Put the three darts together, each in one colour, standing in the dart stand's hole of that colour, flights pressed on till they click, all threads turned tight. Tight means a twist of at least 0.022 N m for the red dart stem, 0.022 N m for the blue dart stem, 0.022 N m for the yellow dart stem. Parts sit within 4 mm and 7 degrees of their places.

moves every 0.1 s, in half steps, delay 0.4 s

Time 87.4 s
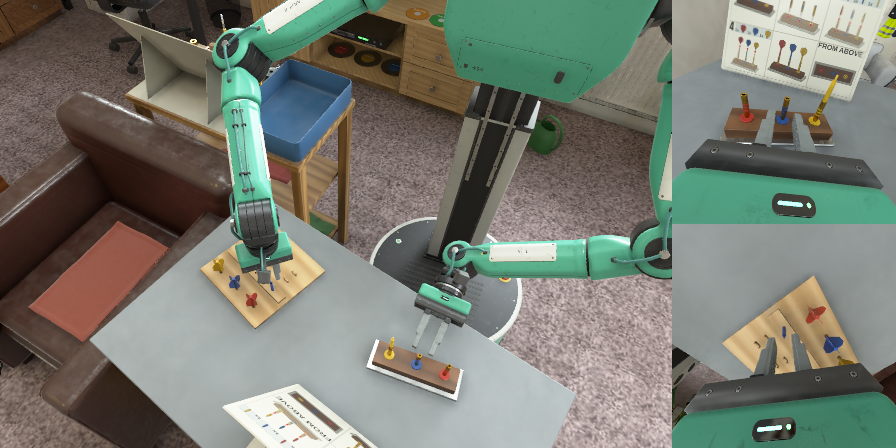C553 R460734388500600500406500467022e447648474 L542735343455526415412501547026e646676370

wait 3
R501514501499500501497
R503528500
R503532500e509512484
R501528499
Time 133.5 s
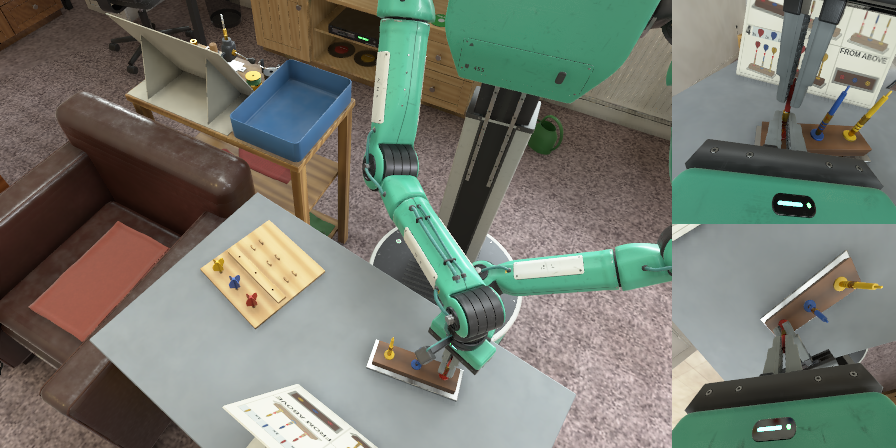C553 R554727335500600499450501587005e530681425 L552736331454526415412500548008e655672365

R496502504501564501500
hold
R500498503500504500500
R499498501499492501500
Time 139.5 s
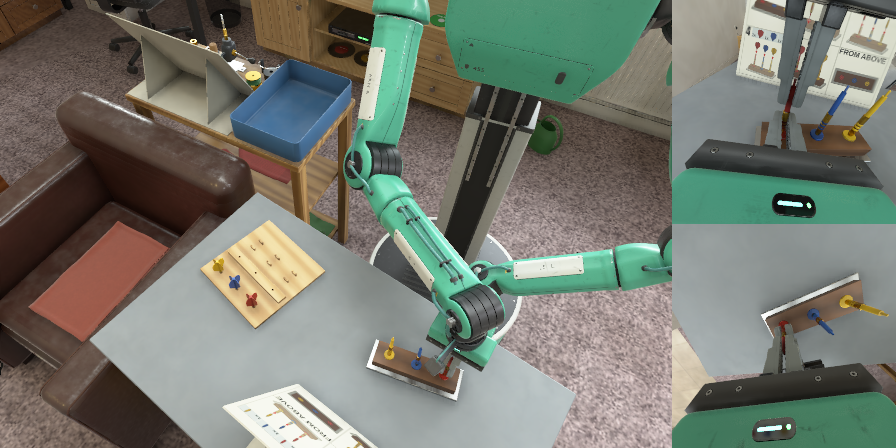C553 R554728335500600500438501579005e520678422 L552736331454526415412500548008e655672365

R496502504503604500510
R496500504501566501500
R500498503500524500500
hold
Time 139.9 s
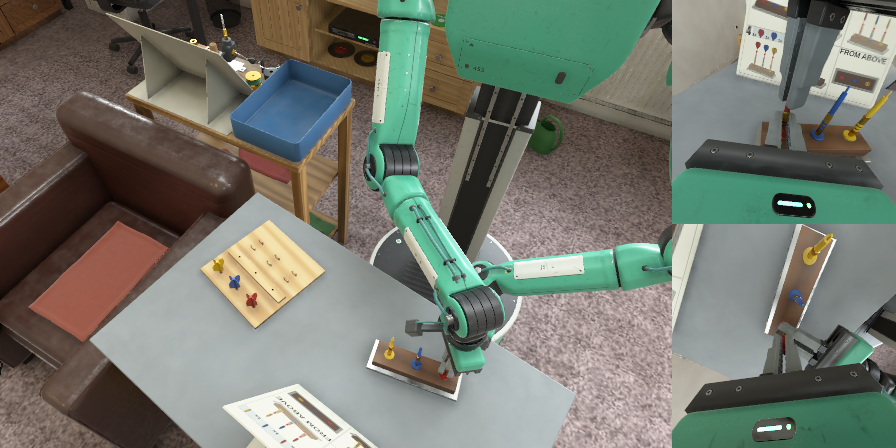C553 R554728335500600499507501600005e531681425 L553736331454526415412500548008e655672365

R500498503500492500500
R500498503500454500500
R500498503499412501500
R500498503499392501500e448484483
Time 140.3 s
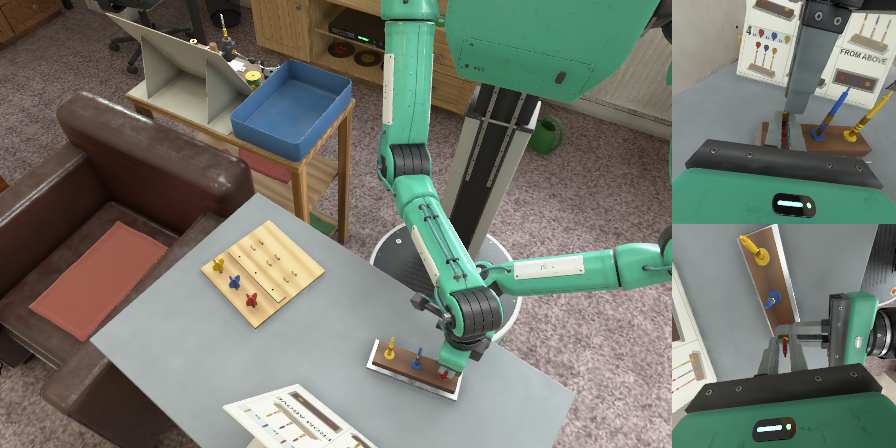C553 R553728335500600500545500589015e534682426 L553736331454526415412500548008e655672365

R499498501500388500500
R499498501500388500500
R501498501500390500500
R501496501500390500500
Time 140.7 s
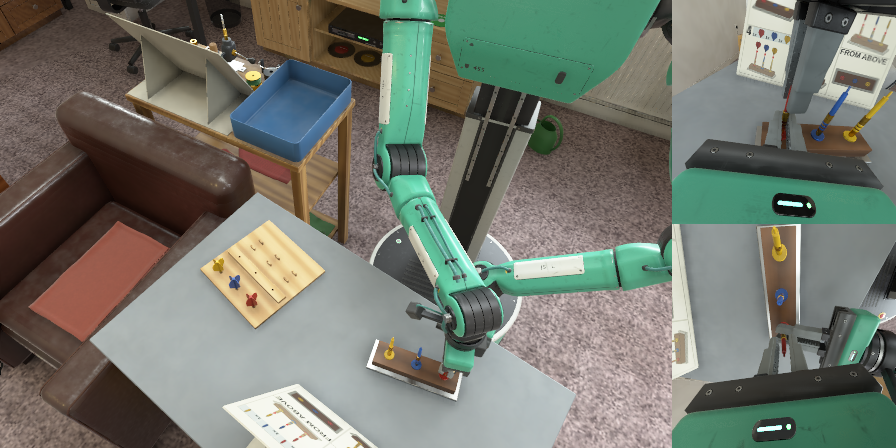C553 R554728336500600500503500600015e527680425 L553736331454526415412500548008e655671365

R500498503500390500500
R500498503500388500500e460474478
R500498503500388500500
R499496501499390501500
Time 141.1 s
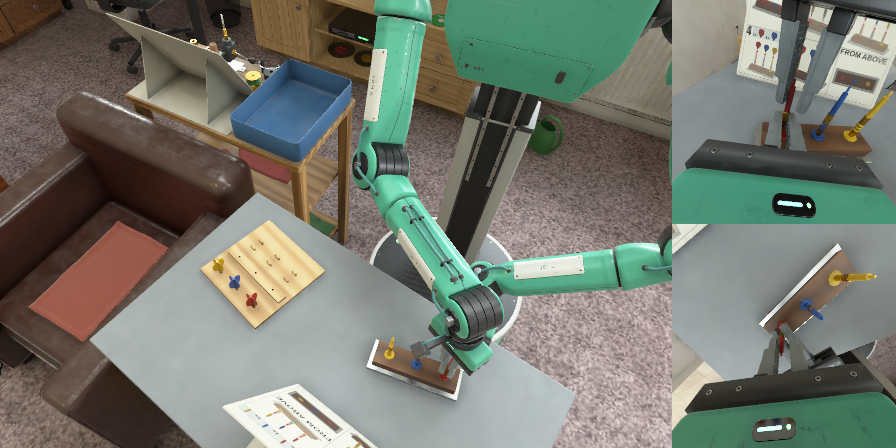C553 R554728335500600500421500561015e518676421 L553736331454526415412500548008e655671365

R501496501499390501500
R501496501500390500500
R501498501501390501500
R500498503500390500500
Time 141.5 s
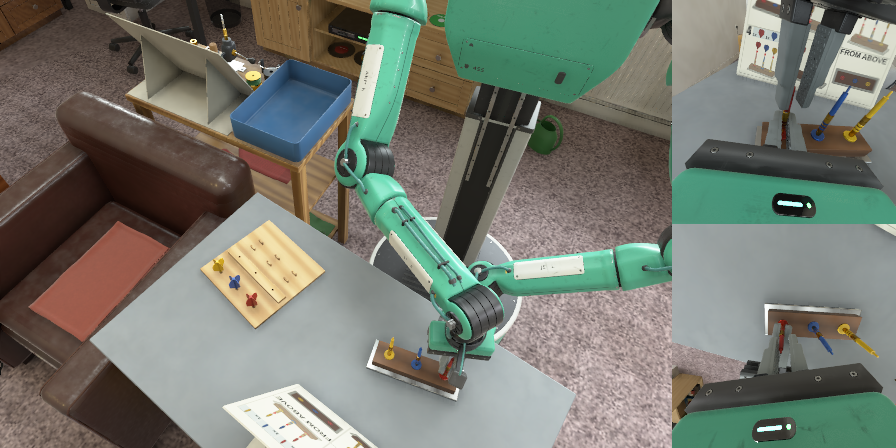C553 R553728336500600500400500492015e510671418 L553736331454526415412500548008e655672365

R500498503500388500500e478468480
R500498503499388501500
R501496501499390501500
R500498503500390500500
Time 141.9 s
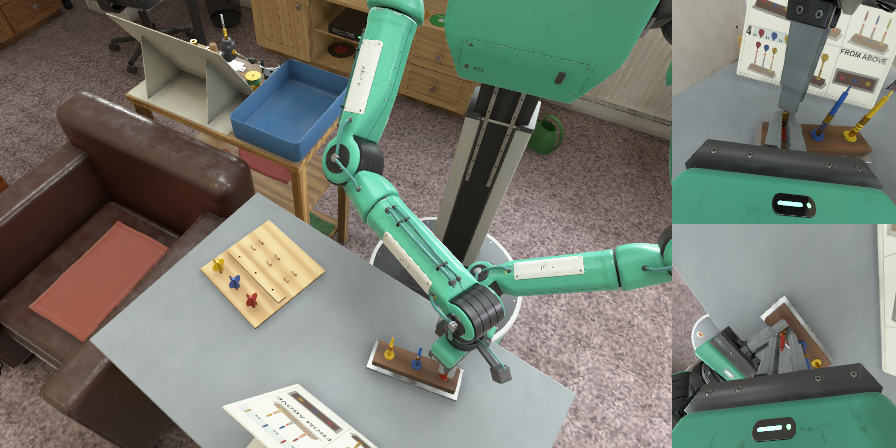C553 R554728335499600500439500421015e505666414 L553736331454526415412500548008e655672365

R499498501500388500500
R500498503500388500500
R501496501499390501500
R501498501499390501500
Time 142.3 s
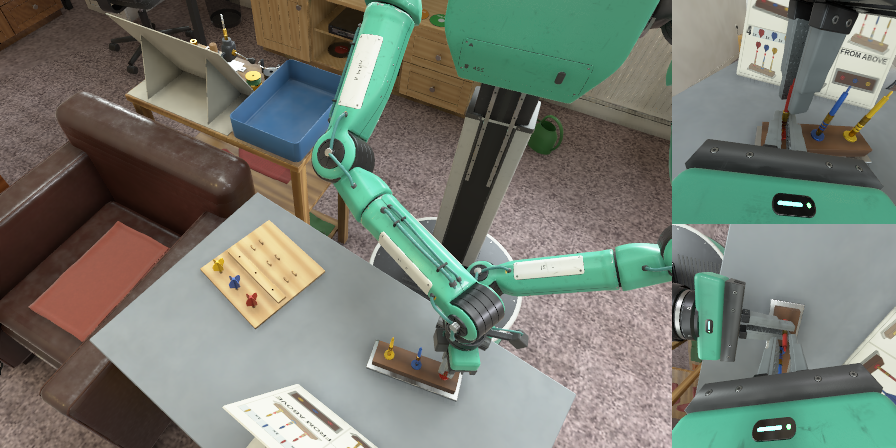C553 R554728335500600500518500402015e500659411 L553736331454526415412500548008e655672365

R501498501500388500500
R500498503500388500500e493470483
R500496503499396501485
R500496503499436501500
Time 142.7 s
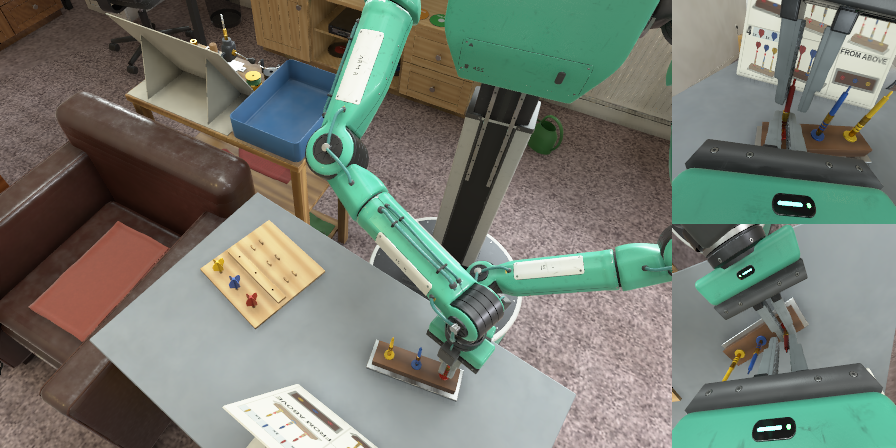C553 R553728335500600500590500456015e498654408 L553736331454526415412500548008e655672365

R497498503500478500500
hold
hold
hold
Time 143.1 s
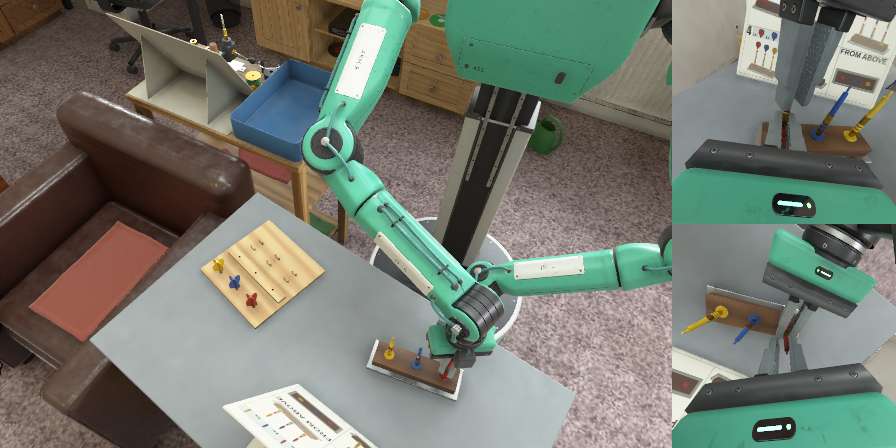C553 R554728335500600500597500524005e497649405 L553736331454526415412500548008e655671365

R499498501500548500500
R499498501500594500500
R497498503501612499500
R496498502501612499500
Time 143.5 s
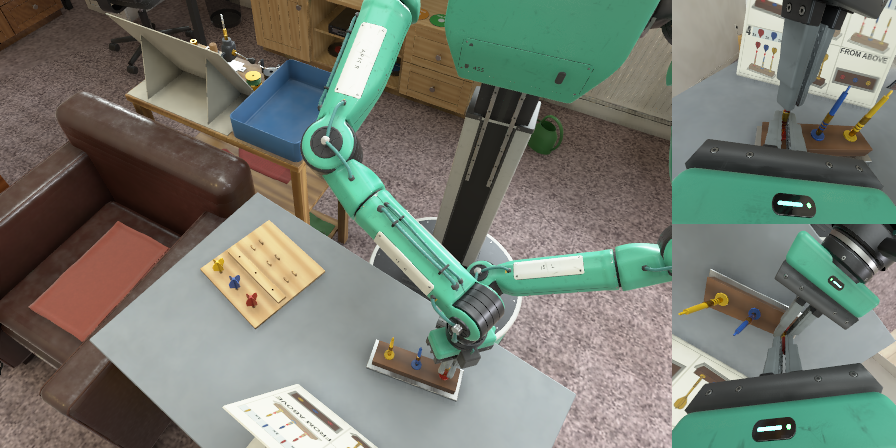C553 R554728335500600500597500526005e496649405 L553736331454526415412500548008e655671365

R496500502501612501500
R495500503501614501500
R495500503500614500500e512522511
R495500503501614501500
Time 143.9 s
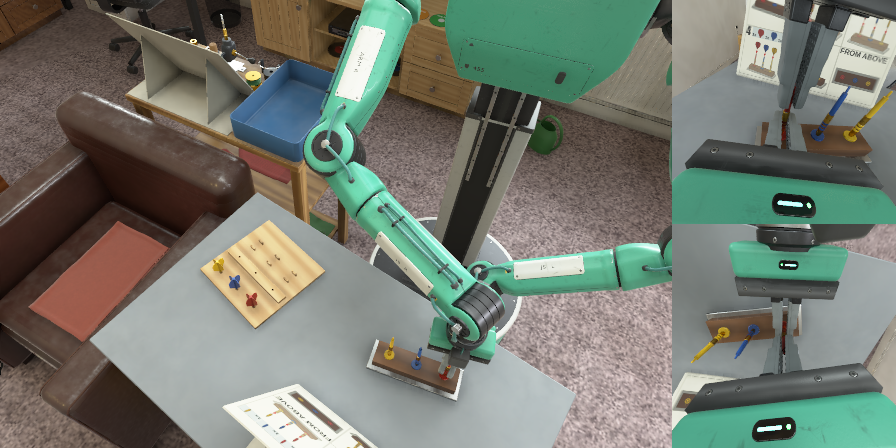C553 R554728335501600500588499453005e498654408 L552736331454526415412500548008e655671365

R495500503503614500500
R495500503503612500500
R493500505501612501500
R493500505501614501500
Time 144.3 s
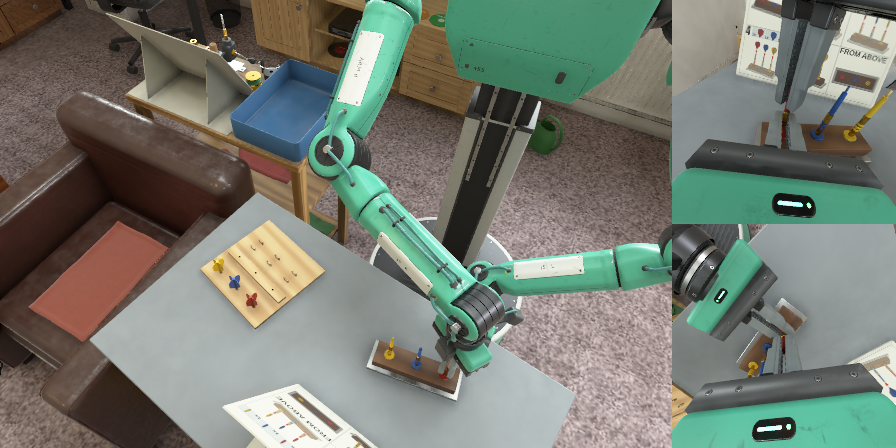C553 R554728335500600499514499401005e501659411 L552736331454526415412500548008e655671365

R493500505503614500500
R495500506503614500500e525522511
R495500506503614500500e525522511
R495500506503614500500e529524512
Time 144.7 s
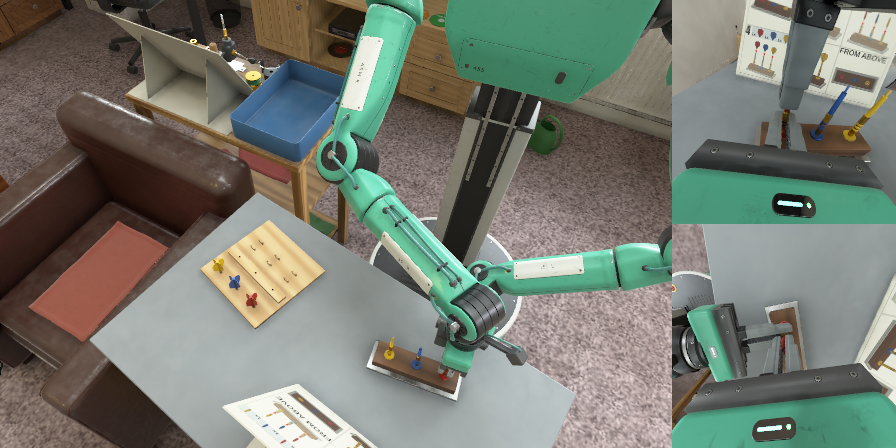C553 R554728335500600499444499417005e505666414 L552736331454526415412500548008e655671365

R495500506503614500500e533524514
R496500507503612500500e536522513
R496500507503612500500e536522513
R496500507503614500500e539522513
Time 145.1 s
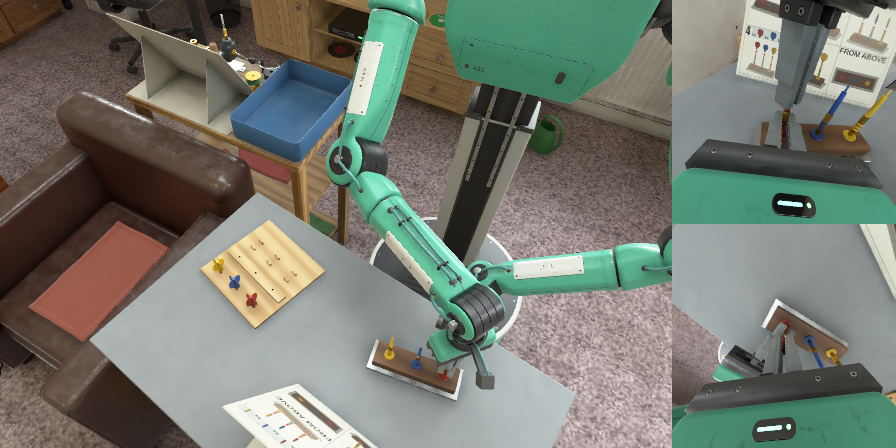C553 R554728335500600499400500496005e510671418 L552736331454526415412500548008e655672365

R496502507501614499500e542520513
R498500506501612499500e543518512
R498500506503614500500
R498502506503614500500
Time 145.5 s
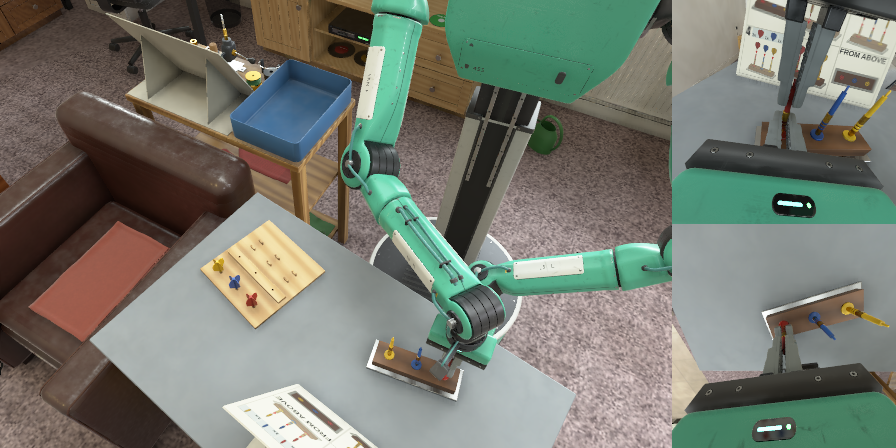C553 R554728335500600499430501572005e517676421 L552736331454526415412500548008e655672365

R498500506501614499500
R496500504501604499510e543508509
R496502504501566501500
R499500504501524501500
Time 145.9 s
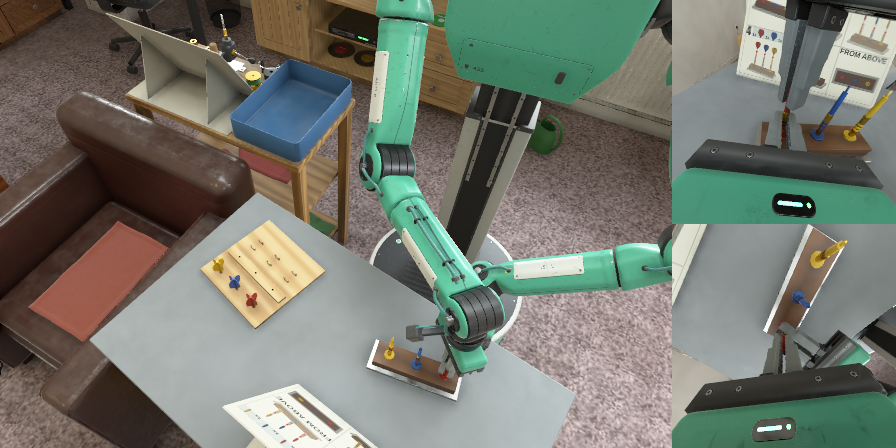C553 R554728335500600500496500600005e527680424 L553736331454526415412500548008e655672365

hold
R500498503500492500500
R500498503500454500500
R500498503500412500500
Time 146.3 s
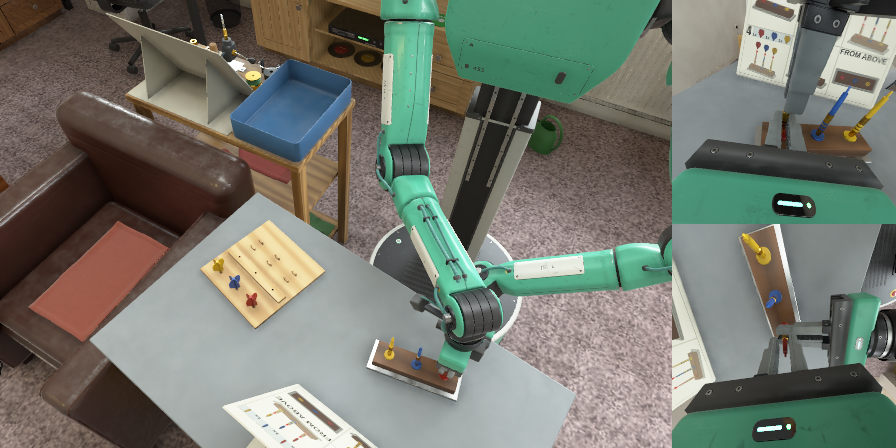C553 R553728335499600500545500589015e534682426 L553736331454526415412500548008e655672365

R499498501500392500500e448484483
R499498501500390500500
R499498501500390500500
R501496501500388500500
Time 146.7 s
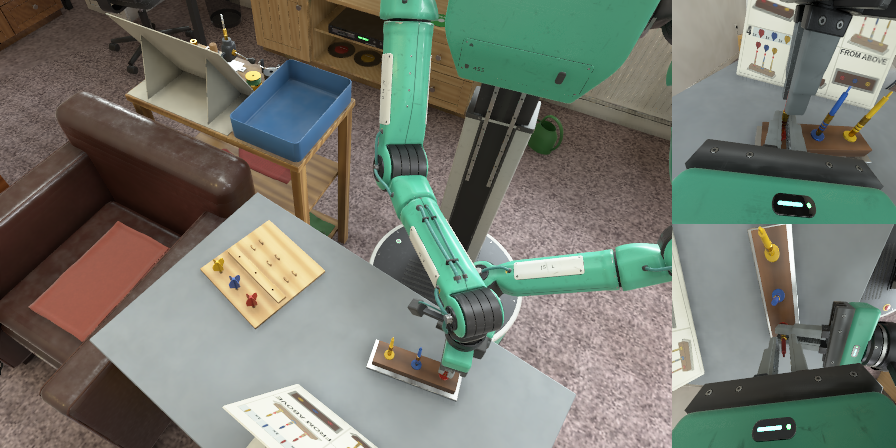C553 R554728336499600500513500599015e530681425 L553736331454526415412500548008e655672365

R501496501500388500500
R500498503500388500500e458472481
R500498503500390500500
R499498501500390500500
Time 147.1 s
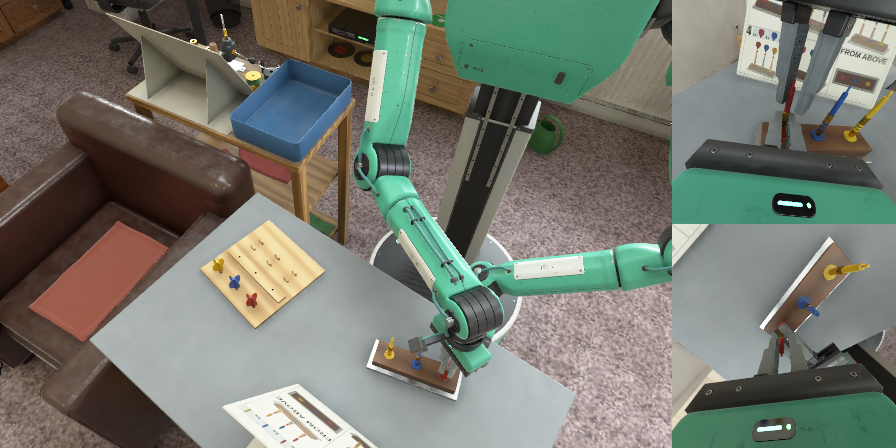C553 R553728335499600500427499569015e520678422 L553736331454526415412500548008e655672365

R500498503500390500500
R501496501500390500500
R500496503500390500500
R500498503500388500500
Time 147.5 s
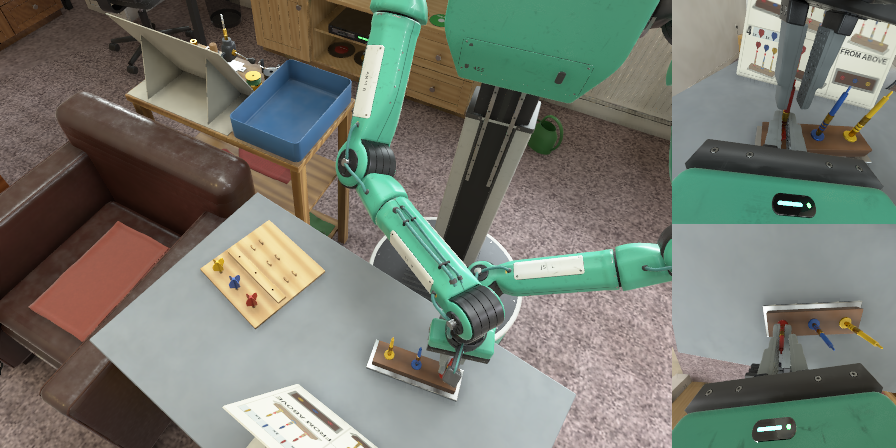C553 R553729336499600500400499492015e511672418 L553736331454526415412500548008e655672365

R501498501499388501500
R500498500499390501500e479466479
R500498503500390500500
R500496503500388500500
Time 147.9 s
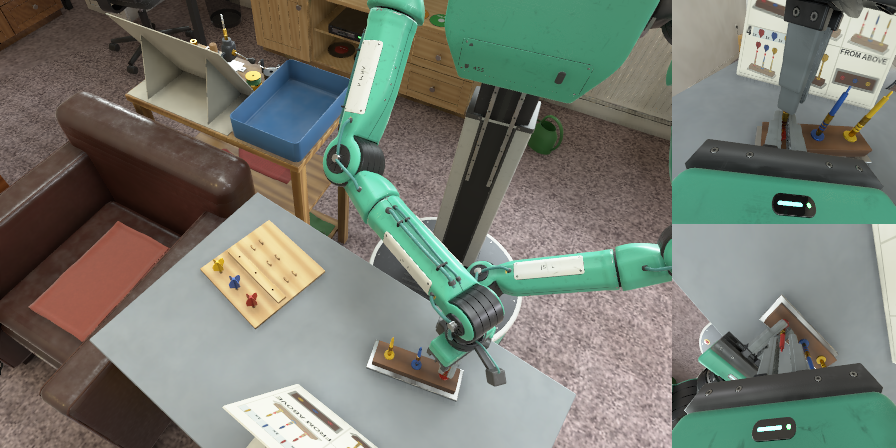C553 R553728336500600500431500428015e506667415 L553736331454526415412500548008e655672365

R500498503500388500500
R501498501499390501500
R501498501499390501500
R501496501500388500500
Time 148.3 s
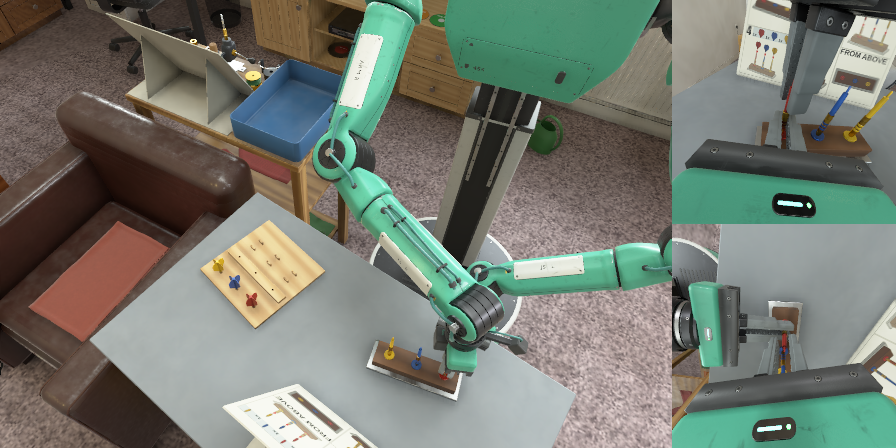C553 R553728336500600500507500400015e501660411 L553736331454526415412500548008e655671365

R500498503500388500500
R500498503500388500500
R500496503499388501500
R501496501499398501485e496474483
